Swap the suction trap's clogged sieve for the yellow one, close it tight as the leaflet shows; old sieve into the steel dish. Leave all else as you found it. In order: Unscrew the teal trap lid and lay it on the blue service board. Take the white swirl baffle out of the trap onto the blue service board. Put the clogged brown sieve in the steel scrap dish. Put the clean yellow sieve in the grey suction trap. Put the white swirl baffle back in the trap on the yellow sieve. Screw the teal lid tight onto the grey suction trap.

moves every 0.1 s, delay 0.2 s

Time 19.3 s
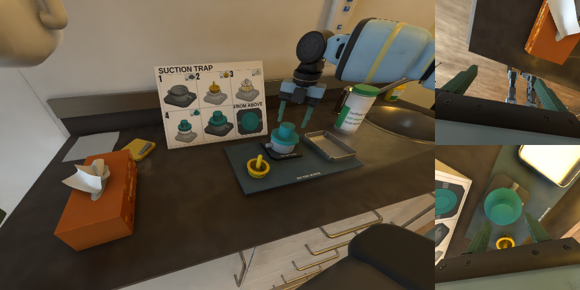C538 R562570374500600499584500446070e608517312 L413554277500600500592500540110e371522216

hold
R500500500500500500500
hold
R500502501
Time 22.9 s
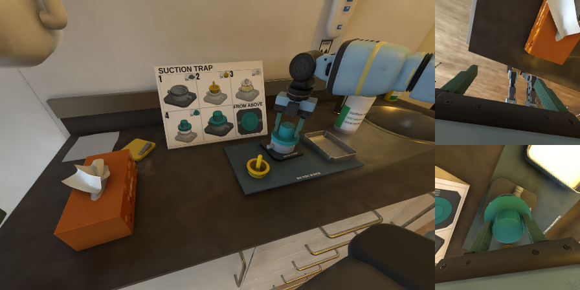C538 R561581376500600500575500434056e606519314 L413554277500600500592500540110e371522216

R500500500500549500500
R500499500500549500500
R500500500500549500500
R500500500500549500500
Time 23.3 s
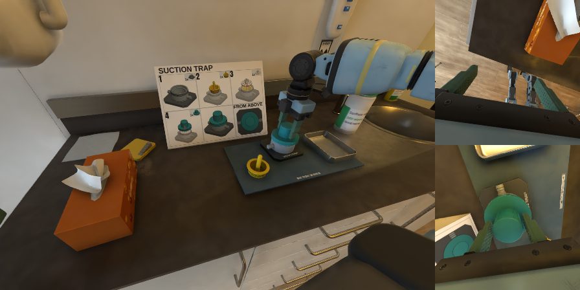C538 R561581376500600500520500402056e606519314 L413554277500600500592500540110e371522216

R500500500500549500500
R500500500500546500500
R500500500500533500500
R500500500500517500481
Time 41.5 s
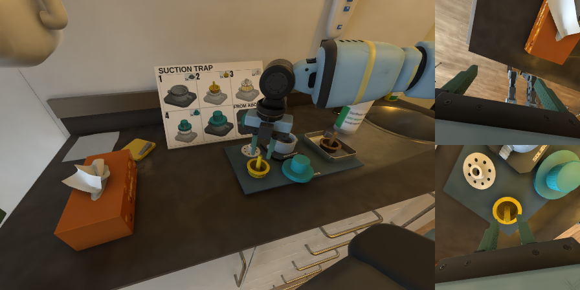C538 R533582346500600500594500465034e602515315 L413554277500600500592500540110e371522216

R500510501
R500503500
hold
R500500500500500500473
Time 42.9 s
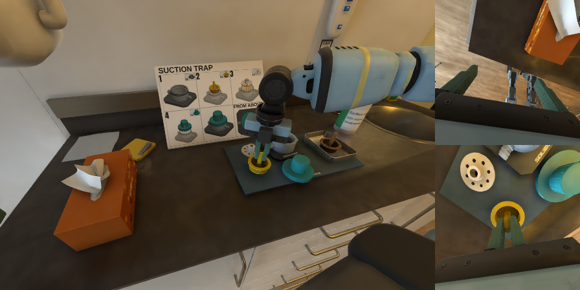C538 R534583347500600500594500465012e602515314 L413554277500600500592500540110e371522216

R530489531
R532497533
R532500532
R530500530
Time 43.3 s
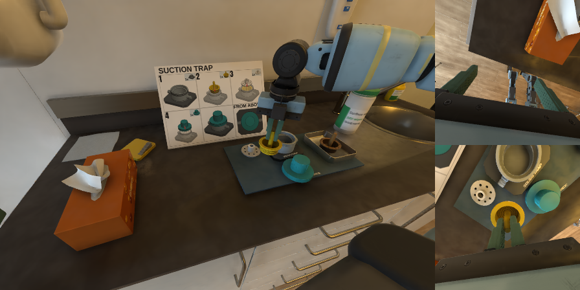C538 R544573358500600500594500465012e605515312 L413554277500600500592500540110e371522216

R527500527
R521500522
R515500516e499506503
R508500509
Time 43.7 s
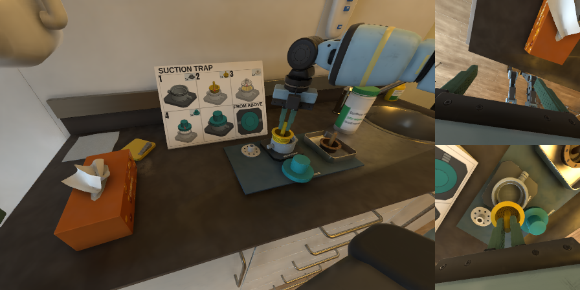C538 R557573371500600500594500465012e606517313 L413554277500600500592500540110e371522216

hold
hold
hold
R500510500
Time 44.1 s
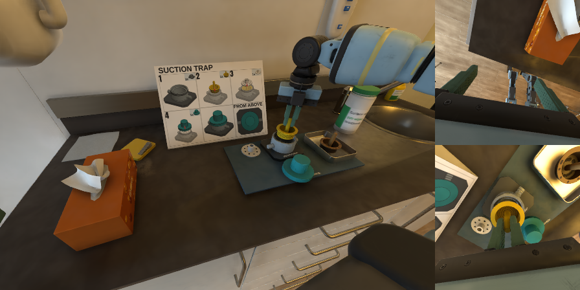C538 R561573375500600500594500465012e606518313 L413553277500600500592500540110e371522216

R500520500
R500522500
R500517500
R500514500
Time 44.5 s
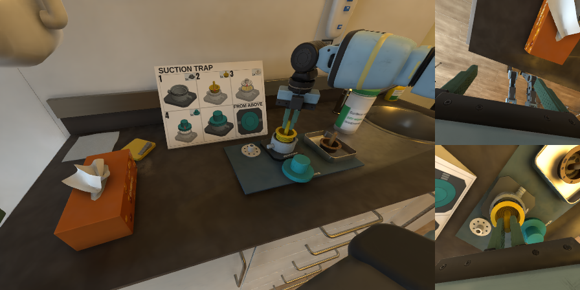C538 R561577375500600500594500465012e606520314 L413553277500600500592500540110e371522216

R500511500
hold
hold
R500502500500500500522
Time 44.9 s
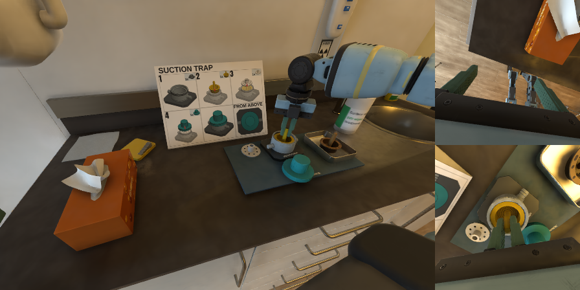C538 R561583375500600500594500465012e607522314 L413553277500600500592500540110e371522216

hold
R500501500
hold
hold
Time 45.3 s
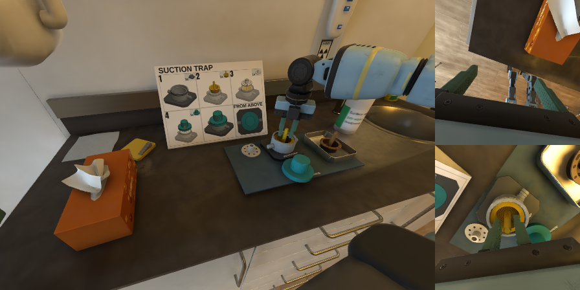C538 R561584375500600500594500465031e607522314 L413553277500600500592500540110e371522216

hold
R500485500
R497473500500500500504
R481474498
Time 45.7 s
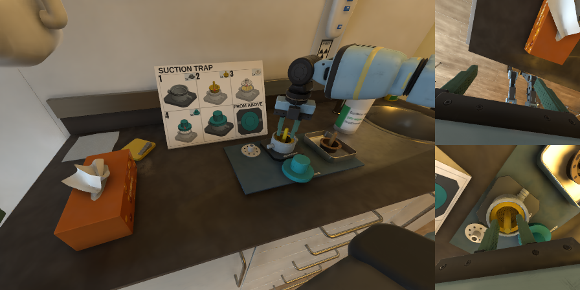C538 R561581375500600500594500465034e607521314 L413553277500600500592500540110e371522216

R464485496500500500504
R455501496
R456517496
R462528497
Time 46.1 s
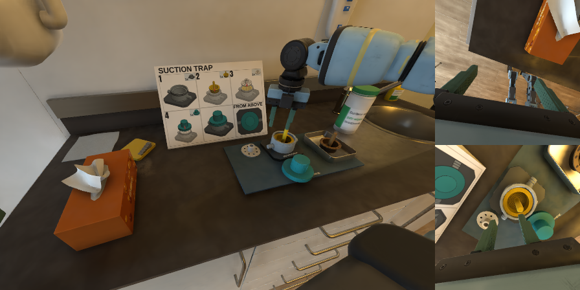C538 R551574374500600500594500465042e602517315 L413553277500600500592500540110e371522216

R469532497
R477529498
R484522498
R492512499
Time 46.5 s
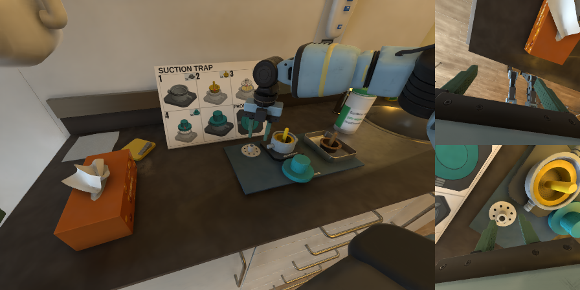C538 R534587373500600500594500465042e590519322 L413553277500600500592500540110e371522216

hold
hold
hold
R500507500
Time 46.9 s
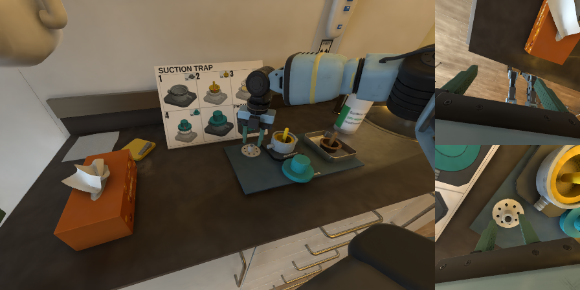C538 R532590373500600500594500465042e588520322 L413553277500600500592500540110e371522216

R500515500
R501517500
R501513500
R501507500
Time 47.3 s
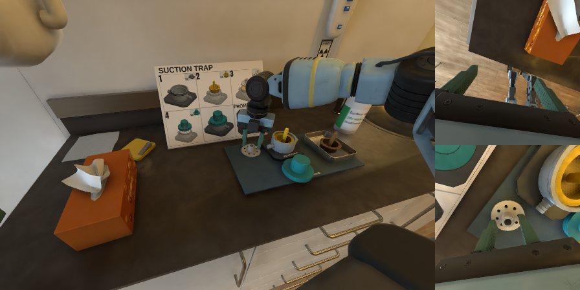C538 R532594373500600500594500465042e588522323 L413553277500600500592500540110e371522216

hold
hold
R500500500500500500472
hold
hold
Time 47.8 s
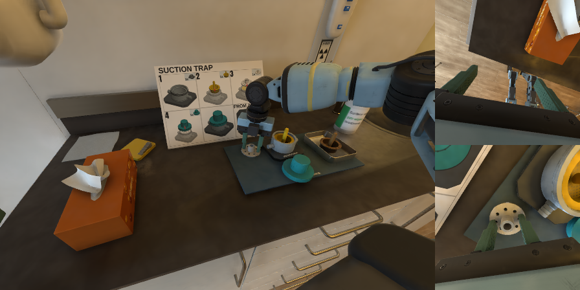C538 R533597373500600500594500465042e588523323 L413553277500600500592500540110e371522216

hold
hold
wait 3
R500486500
R500471500
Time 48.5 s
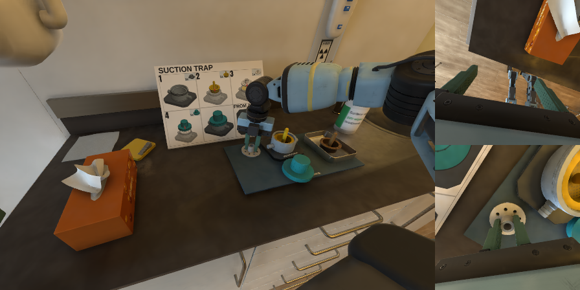C538 R533597373500600500594500465023e588523323 L413553277500600500592500540110e371522216

R500460500
R502457500
R511460501
R522467502
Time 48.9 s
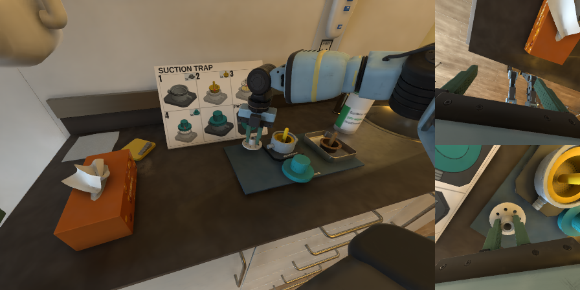C538 R533586373500600500594500465023e589519322 L413553277500600500592500540110e371522216

R535481503
R542493504e527506491
R543499504
R539500504
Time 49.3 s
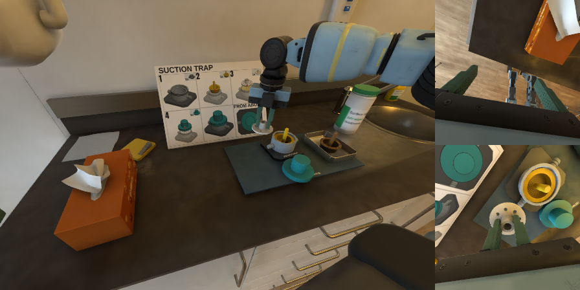C538 R544572374500600500594500465023e598516317 L413554277500600500592500540110e371522216

R531500503
R522500502
R512500501
hold
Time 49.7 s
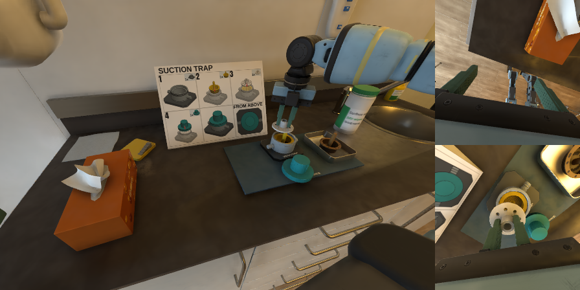C538 R558572375500600500594500465023e605518314 L413554277500600500592500540110e371522216

hold
hold
hold
R500504500
R500509500
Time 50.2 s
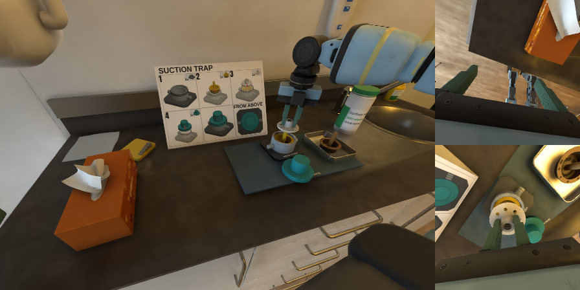C538 R561572375500600500594500465023e606518313 L413554277500600500592500540110e371522216

R500512500
R500511500
hold
hold
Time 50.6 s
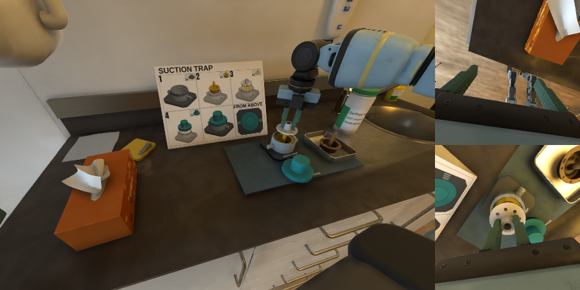C538 R561576375500600500594500465023e606519314 L413554277500600500592500540110e371522216

R500500500
hold
R500501500
R500508500
R500516500
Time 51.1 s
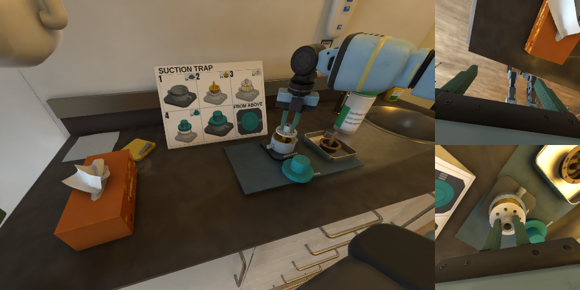C538 R561577375500600500594500465023e607520314 L413554277500600500592500540110e371522216

R500518501
R500516501
R500510500
R500504500500500500519
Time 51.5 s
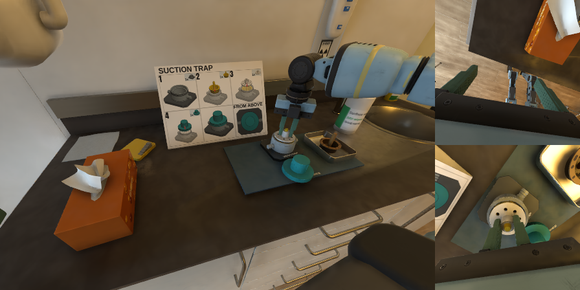C538 R561584376500600500594500465023e607521314 L413554277500600500592500540110e371522216

R500501500
hold
hold
hold
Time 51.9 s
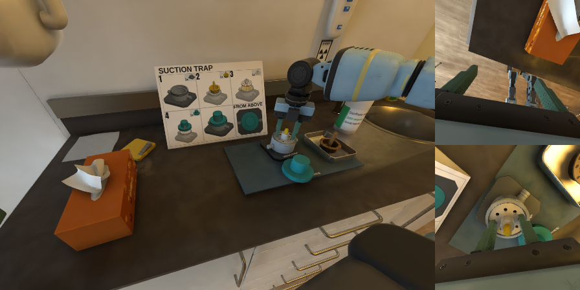C538 R561585376500600500594500465042e607522315 L413554277500600500592500540110e371522216

hold
R500492500
R500484500
R500479500
R500479497500500500509
R502482484
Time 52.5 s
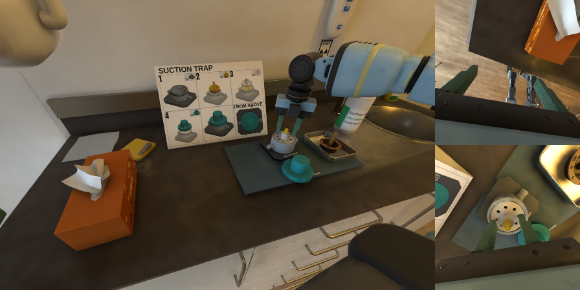C538 R561581376500600500594500465042e607521314 L413554277500600500592500540110e371522216

R505486469500500500522
R507496460
R507506458
R506515461e526518483
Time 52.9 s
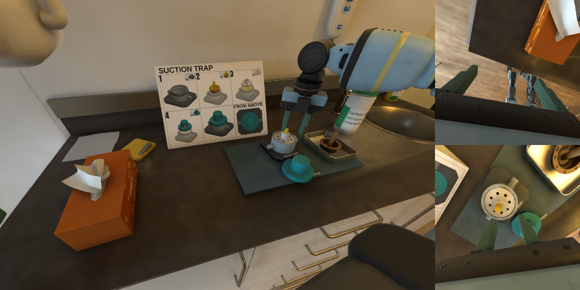C538 R562574366500600501594500465042e612519310 L413554277500600500592500540110e371522216

R505520467
R504519475
R503514482
R501508490
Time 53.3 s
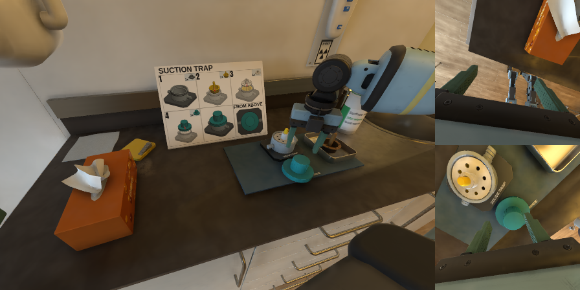C538 R565581350500600500594501465064e623526302 L413554277500600500592500540110e371522216

hold
hold
R500500500
R500502500
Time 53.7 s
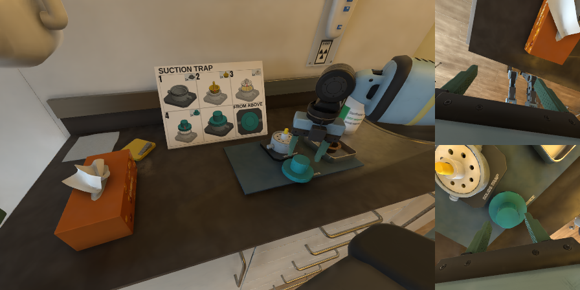C538 R565584347500600500594500465064e626528300 L413554277500600500592500540110e371522216

R501512500
R501522500
R500524500
R500521500
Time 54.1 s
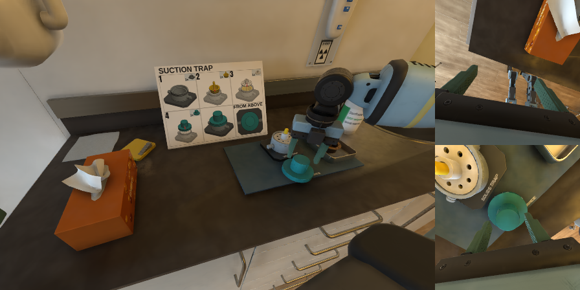C538 R565587347500600500594500465064e626529300 L413554277500600500592500540110e371522216

R500512500
hold
hold
R500500500500501500472
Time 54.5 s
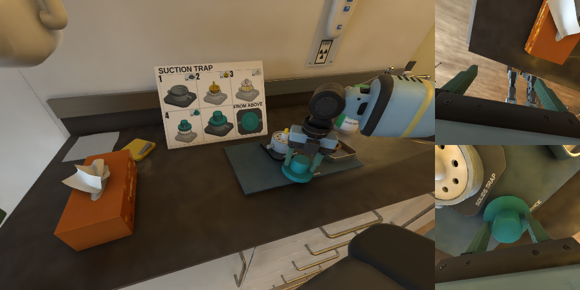C538 R565594347500600500594500465064e626531301 L413554277500600500592500540110e371522216

hold
hold
hold
hold
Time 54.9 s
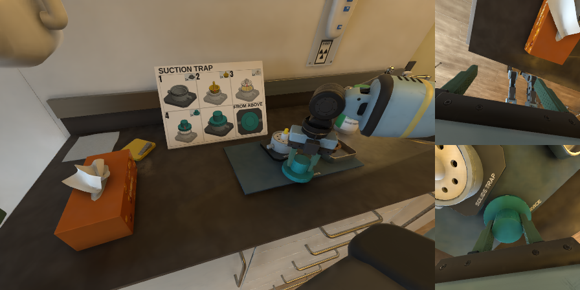C538 R565594347499600500593500464048e626531301 L413554277500600500592500540110e371522216

hold
R500485500
R500469500
R500459500
R499455501
R498457509e491486505
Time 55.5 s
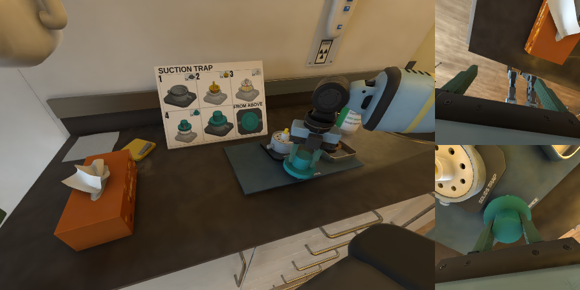C538 R565588347499600500593501464047e626529300 L413554277500600500592500540110e371522216

R497465519
R495481532
R493493542500499500500
R493501544
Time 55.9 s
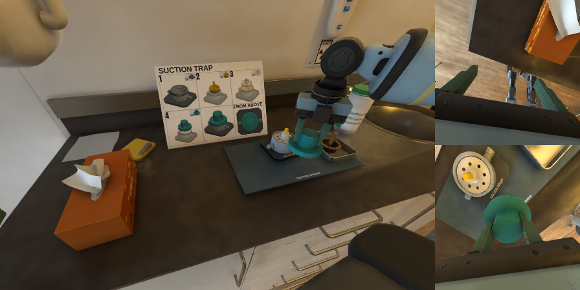C538 R565570351500600500593500464047e623523302 L413554277500600500592500540110e371522216

R494502540
R496502532
R497501524
R498501513
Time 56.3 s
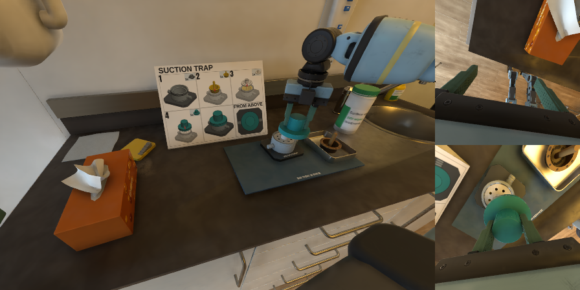C538 R562568369500600499594500465047e610517310 L413554277500600500592500540110e371522216

hold
hold
hold
R500511500
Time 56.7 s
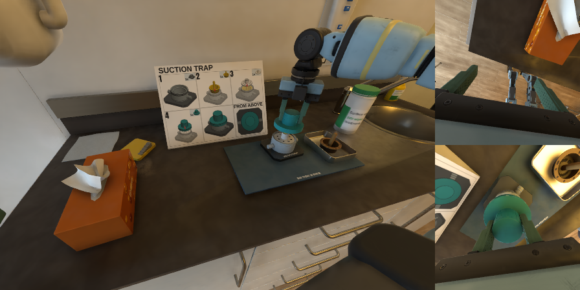C538 R561569375500600500594500465047e605516313 L413554277500600500592500540110e371522216

R500522500
R501524500
R500519500
R500514500
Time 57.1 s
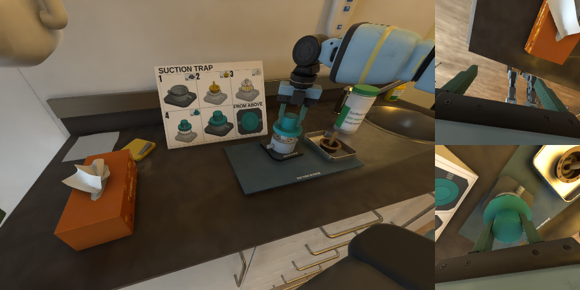C538 R561575375500600500594500465047e606519314 L413554277500600500592500540110e371522216

R500511500500501500500
R500507500500506500500
R500503500500512500500
R500501500500515500500
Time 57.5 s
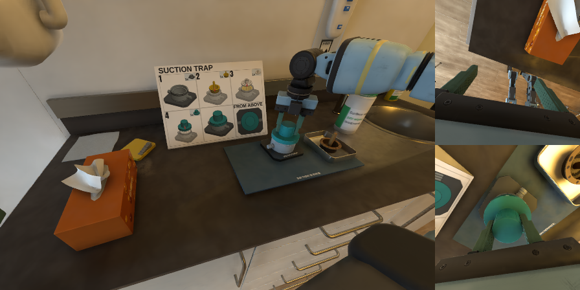C538 R561581375500600500593500463047e607520314 L413554277500600500592500540110e371522216

R500501500500519500500
R500501500500532500500e501502500
R500501500500544500500
R500501500500549500500
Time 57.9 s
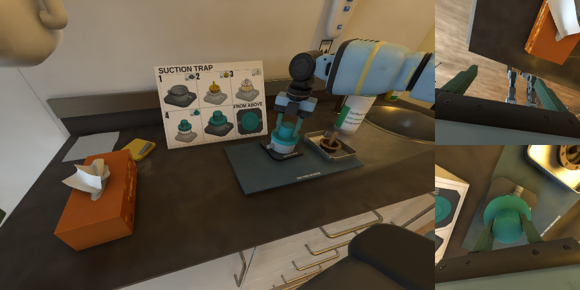C538 R561581375500600500583500444047e606520314 L413554277500600500592500540110e371522216

R500501500500550500500
R500501500500551500500
R500501500500551500500
R500501500500550500500
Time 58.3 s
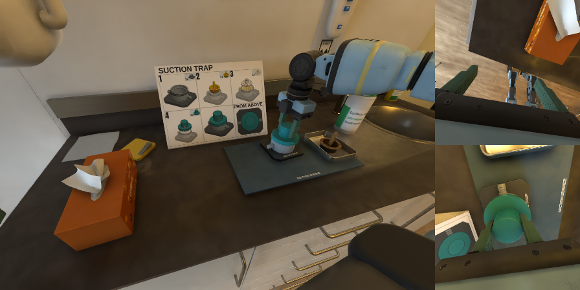C538 R561581375500600500527500404047e606519314 L413554277500600500592500540110e371522216

R500501500500550500500
R500501500500551500500
R500501500500551500500
R500501500500550500500
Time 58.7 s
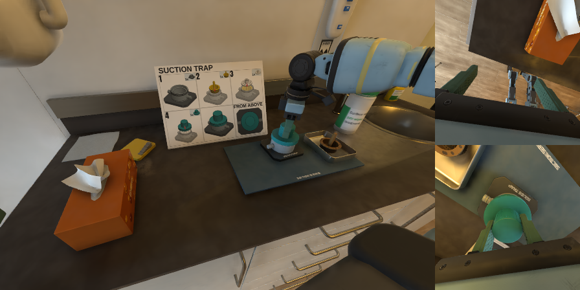C538 R561581375500600500444500417047e605516313 L413554277500600500592500540110e371522216

R500501500500550500500
R500501500500551501500
R500501500500551501500
R500501500500550501500e499497500
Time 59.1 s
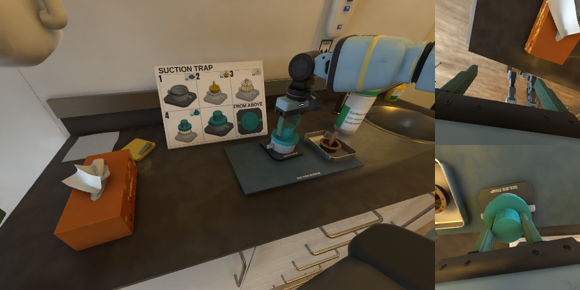C538 R561581375500600500402500479047e603513313 L413554277500600500592500540110e371522216

R499501500500550501500
R499501500500551501500
R499501500500551501500
R499501500500550501500
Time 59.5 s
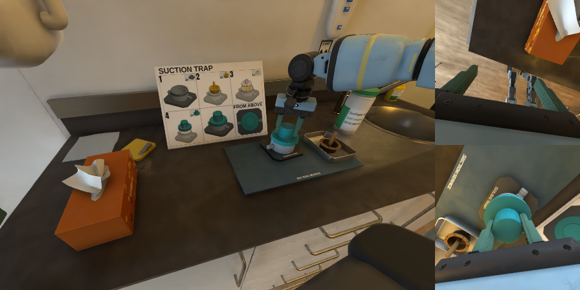C538 R561582375500600500410500544047e602512313 L413554277500600500592500540110e371522216

R499501500500550501500
R499501500501550501500
R499501500501550501500
R499501500501551501500
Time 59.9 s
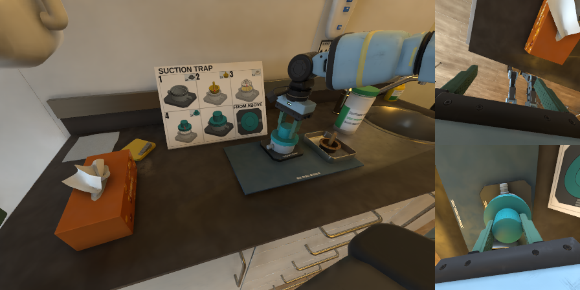C538 R561582375500600500466501594047e600509312 L413554277500600500592500540110e371522216

R499501501501548500500
R499501501501534500500
R499501501501518500500
R499500501501508500500
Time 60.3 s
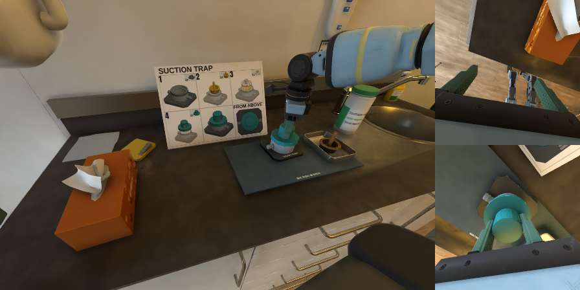C538 R561582375500600499540501592047e597505312 L413554277500600500592500540110e371522216

hold
hold
R499500501501491500514
R499500501501481500508
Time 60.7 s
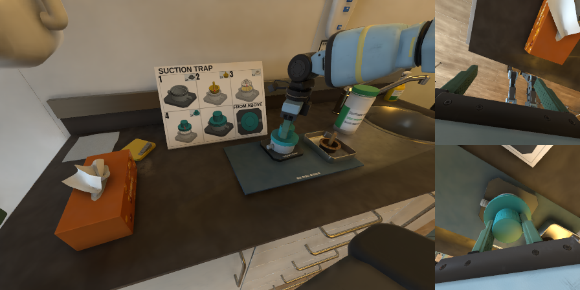C538 R561582375500600499555500583047e596504312 L413554277500600500592500540110e371522216

R499500500501466500500
R500499500500454500500
R501499500500448500500
R501500500500448500500
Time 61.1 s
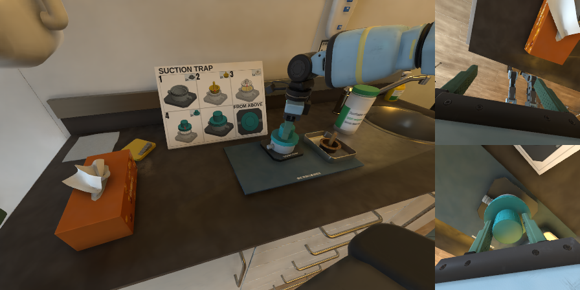C538 R561582375500600500529500596055e598506312 L413554277500600500592500540110e371522216

R500501500500448500500
R500500500500447500500
R500500500500447500500
R500500500500448500500
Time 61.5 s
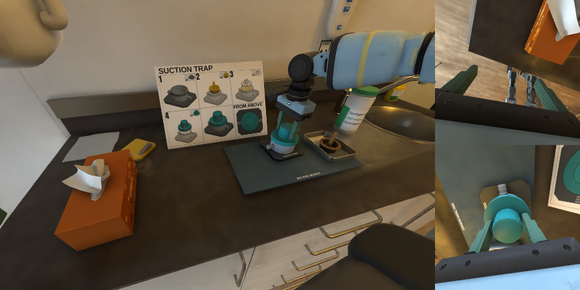C538 R561582375500600500453500588055e601510312 L413554277500600500592500540110e371522216

R500500500500448500500
R500500500500448500500
R500500500500448500500
R501501500500447500500
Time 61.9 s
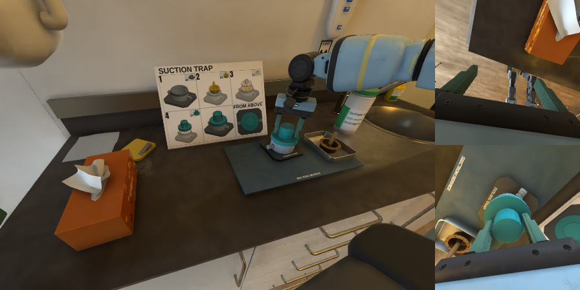C538 R561582375500600500404500528055e603513313 L413554277500600500592500540110e371522216

R501501500501447500500
R500500500501448500500
R500500500500448499500
R500500500500448499500
